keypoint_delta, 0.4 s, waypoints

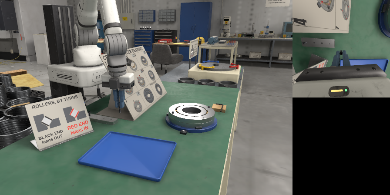R -103 296 816, 1 100 7, 96 1 -28, 9. Base. Camera 389, 0 31 95, 100 1 0

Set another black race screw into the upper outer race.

R656496479503501490488501511
